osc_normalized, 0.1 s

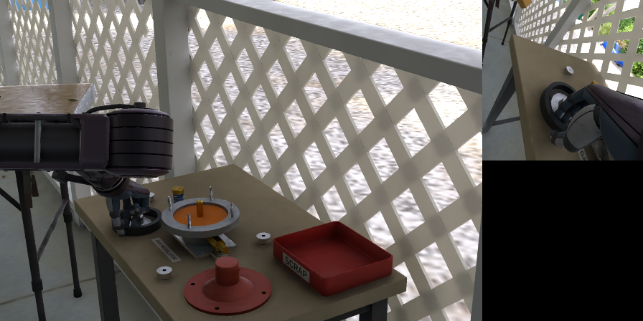R 433 -133 18, 0 0 -100, 93 37 0, 19, tips 12 23 104, 20 55 105, 5 55 105, -8 34 56, -18 33 50. Base. Camera -300 -1114 613, 68 64 -36, 67 -74 -3

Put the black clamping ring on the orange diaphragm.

[0.000, 0.000, 0.000, 0.000, 0.000, 0.000, 0.68, 0.000, 0.000, 0.000, 0.000, -0.012, 0.001, 0.000, -0.010, 0.001, 0.000, 0.000, 0.000, 0.000, 0.000, 0.000, 0.000, 0.000, 0.000]
